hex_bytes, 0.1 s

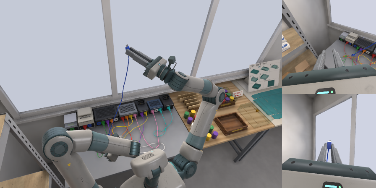R -36 452 728, -82 -23 52, 50 12 85, 17. L -208 945 511, -75 57 33, 40 0 92, 30. Base. Camera 1348, 2 71 71, 100 -3 0

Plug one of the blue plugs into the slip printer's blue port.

8008067FE800800800FFF7FF8047FE800800800C44800800800
